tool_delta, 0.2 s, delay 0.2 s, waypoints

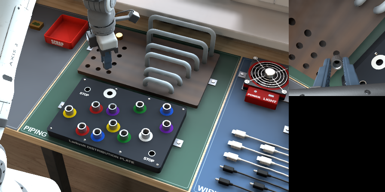R -117 893 940, 0 100 1, 34 0 -94, 22. Camera 939, -1 74 67, 100 1 0

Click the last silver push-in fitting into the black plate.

R482579500499500500478
